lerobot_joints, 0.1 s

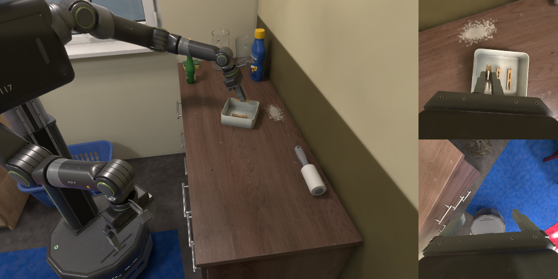R joints 43 -11 65 -5 -106 16, 591 -54 118, 0 0 -100, 0 -100 0, 110. L joints 3 60 65 61 -56 0, 452 695 89, 39 15 -91, 35 -94 0, 13. Torso joints 806. Camera 1019 -239 785, -48 58 -66, 79 61 -4
{"right_j1.pos": 42.8, "right_j2.pos": -11.3, "right_j3.pos": 64.5, "right_j4.pos": -4.8, "right_j5.pos": -105.9, "right_j6.pos": 15.8, "right_grip.pos": 100, "left_j1.pos": 2.9, "left_j2.pos": 60.4, "left_j3.pos": 65.4, "left_j4.pos": 61.2, "left_j5.pos": -55.9, "left_j6.pos": 0.0, "left_grip.pos": 11, "t1.pos": 805.9}

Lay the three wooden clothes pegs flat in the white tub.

{"right_j1.pos": 42.9, "right_j2.pos": -11.3, "right_j3.pos": 64.4, "right_j4.pos": -4.7, "right_j5.pos": -105.9, "right_j6.pos": 15.8, "right_grip.pos": 100, "left_j1.pos": 4.2, "left_j2.pos": 58.0, "left_j3.pos": 62.1, "left_j4.pos": 60.1, "left_j5.pos": -54.6, "left_j6.pos": -2.4, "left_grip.pos": 0, "t1.pos": 805.8}
